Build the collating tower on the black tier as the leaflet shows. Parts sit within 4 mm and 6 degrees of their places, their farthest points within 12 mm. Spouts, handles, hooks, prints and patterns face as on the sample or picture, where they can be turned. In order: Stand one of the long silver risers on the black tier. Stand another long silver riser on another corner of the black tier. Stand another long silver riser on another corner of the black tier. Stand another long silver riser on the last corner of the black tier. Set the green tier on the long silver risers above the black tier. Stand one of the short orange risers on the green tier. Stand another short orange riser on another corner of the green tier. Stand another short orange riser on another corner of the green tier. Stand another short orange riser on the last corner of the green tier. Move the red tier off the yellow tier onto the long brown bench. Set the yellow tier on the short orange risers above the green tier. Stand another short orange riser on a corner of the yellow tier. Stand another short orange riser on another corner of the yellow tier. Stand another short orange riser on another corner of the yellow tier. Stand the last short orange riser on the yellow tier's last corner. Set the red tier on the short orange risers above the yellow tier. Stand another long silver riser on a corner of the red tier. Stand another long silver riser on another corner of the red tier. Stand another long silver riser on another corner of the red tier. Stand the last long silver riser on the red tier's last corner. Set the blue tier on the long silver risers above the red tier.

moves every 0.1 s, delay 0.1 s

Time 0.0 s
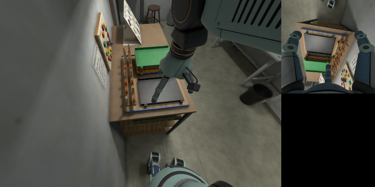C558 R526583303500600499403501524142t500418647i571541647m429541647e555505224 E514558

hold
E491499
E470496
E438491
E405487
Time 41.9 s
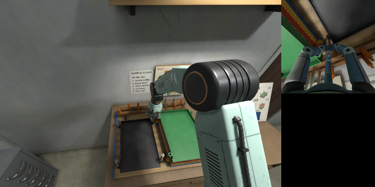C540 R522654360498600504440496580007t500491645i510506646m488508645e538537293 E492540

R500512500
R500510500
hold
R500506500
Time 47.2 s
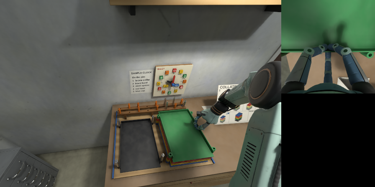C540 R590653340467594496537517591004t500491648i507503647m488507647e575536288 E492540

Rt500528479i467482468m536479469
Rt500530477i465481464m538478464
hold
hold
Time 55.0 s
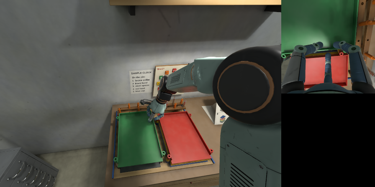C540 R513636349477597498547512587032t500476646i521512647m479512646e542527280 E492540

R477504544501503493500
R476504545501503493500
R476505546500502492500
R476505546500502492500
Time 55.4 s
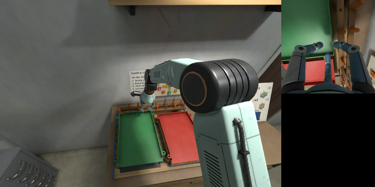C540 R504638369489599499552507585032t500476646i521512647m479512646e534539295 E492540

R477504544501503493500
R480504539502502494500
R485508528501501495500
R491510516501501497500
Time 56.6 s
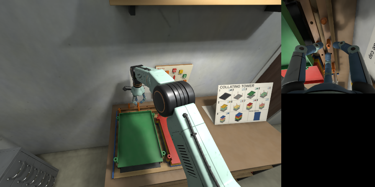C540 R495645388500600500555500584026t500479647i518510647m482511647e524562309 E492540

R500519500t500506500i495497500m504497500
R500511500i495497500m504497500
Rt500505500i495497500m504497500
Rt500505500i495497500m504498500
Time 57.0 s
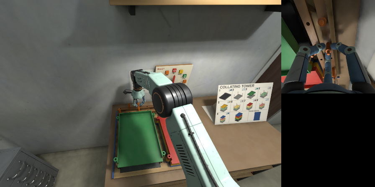C540 R495651388500600500555500584015t500485647i513507647m486508647e524564310 E492540

Rt500505500i495497500m505498500
Rt500501499i497499498m502499499
R500498500t500512493i483490489m516491490
R500490500t500523484i470483475m529483476
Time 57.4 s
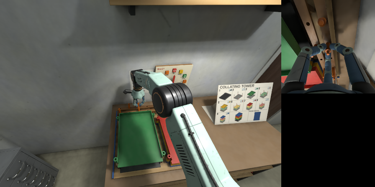C540 R495650388500600500555500584010t500487646i510506647m488507647e524563310 E492540

R500478500t500530478i464479465m536479466
R501465498t500529480
R502458493m535480468
R508465478
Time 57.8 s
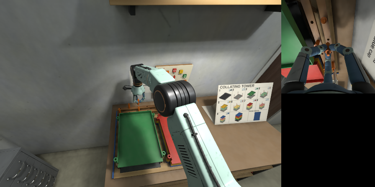C540 R495637386500600500555500584008t500489645i509506646m489506646e525557306 E492540

R514479462
R518489453
R519495451
R519498451
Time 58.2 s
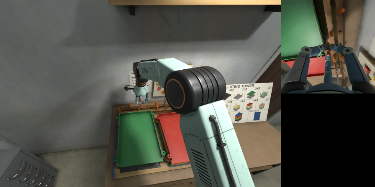C540 R502631368500600501555499584008t500489645i509506646m489507646e531538292 E492540

R519499451
R519498450
R519498450
R519498450
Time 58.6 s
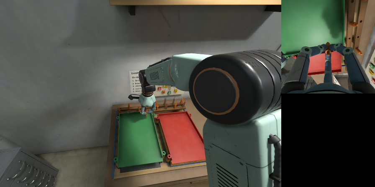C540 R510630346500600501555499584008t500489645i509506646m489507646e538524275 E492540

R519498451
R519498450
R519498450
R518498451
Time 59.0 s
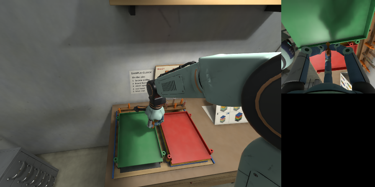C540 R519629325500600501555499584008t500489645i509506646m489507646e544516258 E492540

R519498451
R518498452
R517499456
R512503468
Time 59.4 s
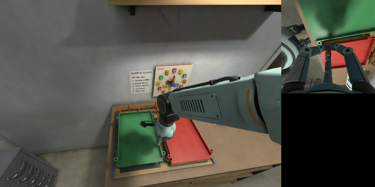C540 R526629304500600501555499584008t500489645i509506646m489507646e551512240 E492540

R507507481
R503506492
hold
hold
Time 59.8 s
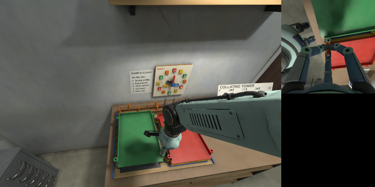C540 R528631299500600500555500584008t500489645i509506646m489507646e552512237 E492540

hold
hold
R500509501501500499500
R501517501
R500518501501500499500
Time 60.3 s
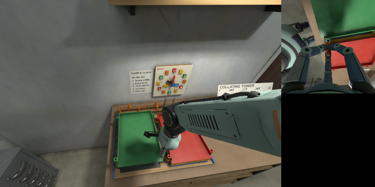C540 R529635299501600501555499584008t500489645i509506646m489507646e551512240 E492540

R500515501
R500514500
R500512499
R500509500
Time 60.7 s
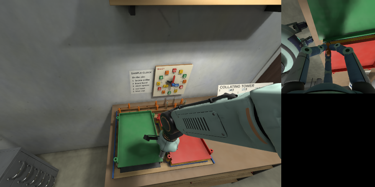C540 R528640299501600502555498584007t500489645i509506646m489507645e550513244 E492540

Rt500527482m535479468
Rt500528481i465479467m535480469
hold
Rt500522486i472483477m528484478
R500504500t500508496i489494494m511494494
R500503500t500499500i501500500m499500500
R500502500t500497500i502501500m498501500
R500499500t500495500i504502500m496502500
R500489500t500489500i510506500m492505500
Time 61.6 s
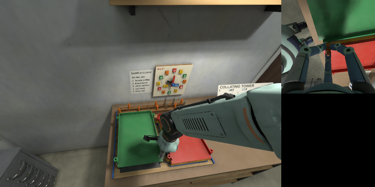C540 R529640299501600502555498584013t500486645i512507646m487508646e550513244 E492540

R500477500t500491501i510505500m491505500
R498465504i507503500m495503501
R493461512
R484477527
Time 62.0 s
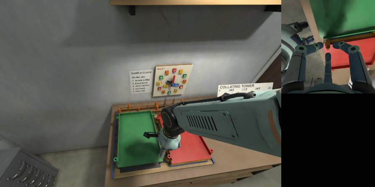C540 R528628301501600502555498584032t500476646i521512646m479512646e553512236 E492540

R476498541
R472508548
R471510548
R472509546500500501500
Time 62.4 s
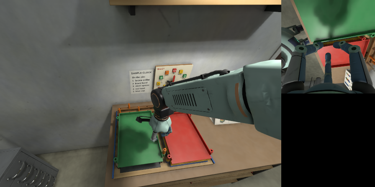C540 R518627317502600501555498584032t500476646i521512646m479512647e545515254 E492540

R472509547
R472509548
R472509547
R472509547
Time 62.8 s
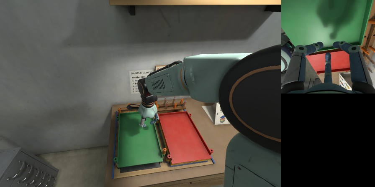C540 R506630338501600500555499584032t500476646i521512646m479512647e536524273 E492540

R472509547500500501500
R472509547
R472509547
R472509547
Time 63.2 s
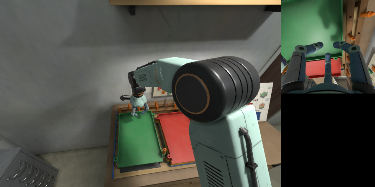C540 R494634358501600499555500584032t500476646i521512646m479512647e527538290 E492540

R472509546
R472509546
R475509543
R482511531501500501500
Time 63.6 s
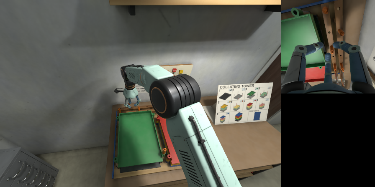C540 R482638378501600499555500584032t500476646i521512646m479512647e518559305 E492540

R490512518
R496507508
hold
hold
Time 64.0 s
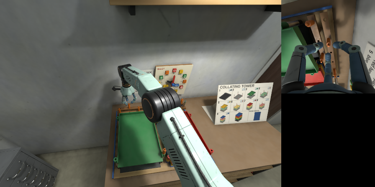C540 R478642385500600500555500584032t500476646i521512646m479512647e516568308 E492540

R500500500
hold
hold
hold
R500510500t500504500i497498500m504497500
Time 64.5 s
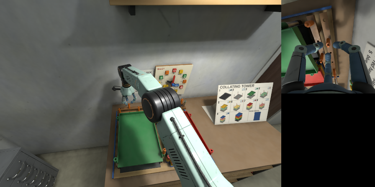C540 R477642386500600500555500584032t500476646i521512646m479512647e516568308 E492540

R500519500
R500522501t500504501i496498501m505497500
R500519501t500504501i496498501m505498500
R500512500t500505500i496498500m505498500
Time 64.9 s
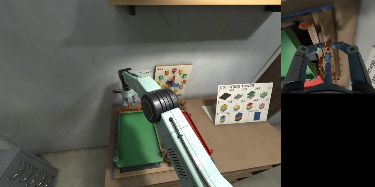C540 R477650386500600500555500584022t500481647i518510647m484509647e515570309 E492540

R500504500t500506500i495497500m505497500
Rt500506500i495497500m505497500
Rt500506500i495498500m505497500
Rt500501499m501499499
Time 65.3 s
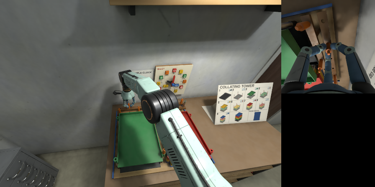C540 R477651386500600500555500584012t500487648i513507648m488507648e515571309 E492540

R500498500t500512493i484491490m516491490
R500489499t500523485i471483477m529483476
R500478496t500531478i464479465m537479465
R499469483i465479467
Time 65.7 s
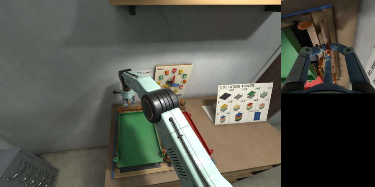C540 R478646385500600500555500584008t500489646i511506646m490506646e516568308 E492540

R497466469
R496468458
R495474453499500500500
R495480450
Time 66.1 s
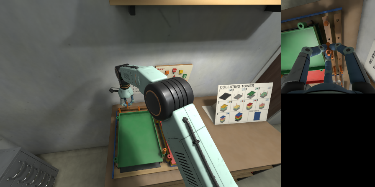C540 R476633369500600501555500584008t500489646i511506646m490506646e518547296 E492540

R495485446
R495491445
R495495446
R495498446
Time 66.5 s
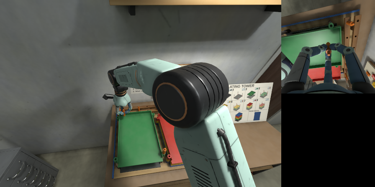C540 R474629345500600501555500584008t500489646i511506646m490506646e522532281 E492540

R495500445
R495500445
R495500444
R495500445
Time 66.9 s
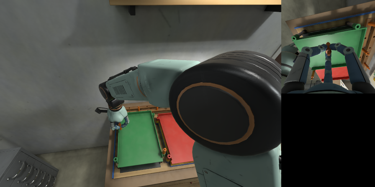C540 R472629321500600501555499584008t500489646i511506646m490506646e526524268 E492540

R495500446
R495499447
R496500450
R497505463
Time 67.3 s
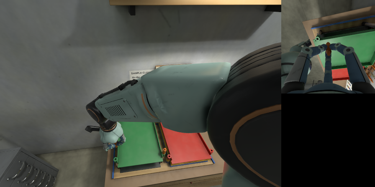C540 R470629298500600501555499584007t500489646i511506646m490506646e531518258 E492540

R498509478
R498507490
hold
hold
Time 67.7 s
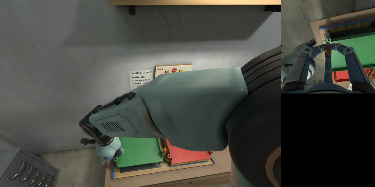C540 R469631292500600500555500584007t500489646i511506646m490506646e531518257 E492540

hold
hold
R501509501501500501500
R503517501502500501500
R502518501502500501500
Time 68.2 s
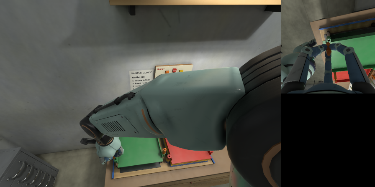C540 R469634292499600501555500584007t500489646i511506646m490506646e530519258 E492540

R501515501
R500513500t500529480i465480467m535478466
R500512500
R500509500
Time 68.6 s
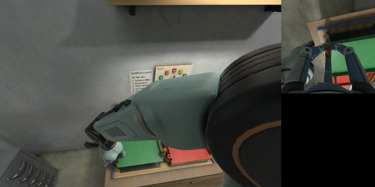C540 R470639292499600502555499584007t500489646i511506646m490506646e527520259 E492540

R500506500
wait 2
R500504500t500515491i480488486m520488486
R500503500t500499500i499500500m501500500
R500502500t500498500i501501500m498501500
R500499500t500496500i503502500m497502500
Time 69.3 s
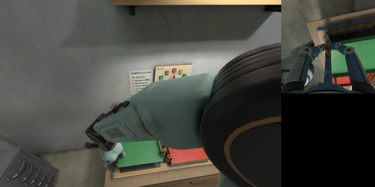C540 R470640292499600502555499584011t500487646i512507646m488507646e527520259 E492540

R500490500t500490500i508505500m491505500
R500479501t500489500i509505500m490506500
R500469506t500493500i506504500m493504500
R499465515i503501500
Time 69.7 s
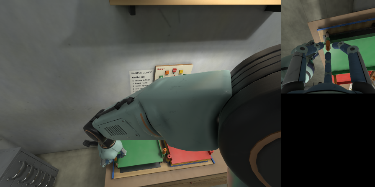C540 R470632293499600502555499584031t500476646i520512646m480512646e531518257 E492540

R497477530
R495494544t500500501
R494506550499500499500
R495510551
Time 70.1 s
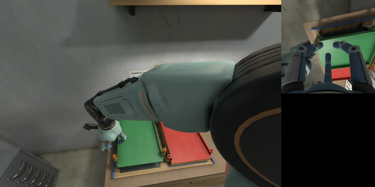C540 R468627310499600501555500584032t500476647i521512646m479512646e528521263 E492540

R495510550
R495510550
R495510550
R495510551500500500500
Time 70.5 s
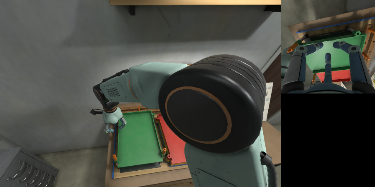C540 R466631332499600501555500584032t500476647i521512646m479512646e520530276 E492540

R495510549
R495510550
R495510549
R495510549
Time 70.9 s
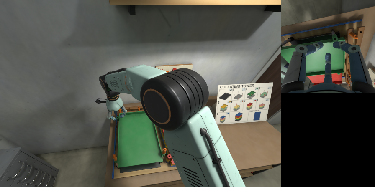C540 R463635353499600500555501584032t500476647i521512646m479512646e514543289 E492540

R495510547500500499500
R495510544
R497511532
R498511519
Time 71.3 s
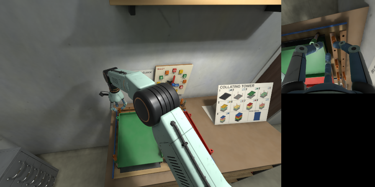C540 R462640371501600499555501584032t500476647i521512646m479512646e509561301 E492540

R499507507
hold
R500500500
hold
